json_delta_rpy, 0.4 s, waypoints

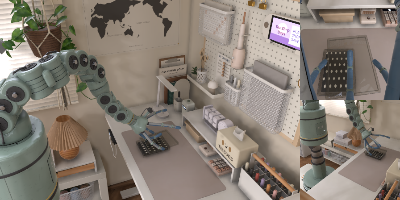R 672 133 96, 72 -1 -69, -57 -57 -58, 144, tips 0 -144 165, 133 -43 169, 44 61 194, 9 -12 175, -72 -23 194. Camera 216 -935 973, 31 82 -49, 93 -36 -2

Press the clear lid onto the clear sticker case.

{"arm": {"position": {"x": -23.9, "y": 71.5, "z": -16.0}, "rotation": {"roll": -0.5, "pitch": 0.1, "yaw": -2.2}, "grip": 0.71, "thumb": {"thumb_x": 0.0, "thumb_y": 0.6, "thumb_z": 0.5}, "index": {"index_x": 0.4, "index_y": 0.4, "index_z": -0.2}, "middle": {"middle_x": -13.5, "middle_y": -19.4, "middle_z": 0.8}, "ring": {"ring_x": 0.0, "ring_y": 0.1, "ring_z": 0.0}, "little": {"little_x": 22.1, "little_y": 7.7, "little_z": 0.8}}}
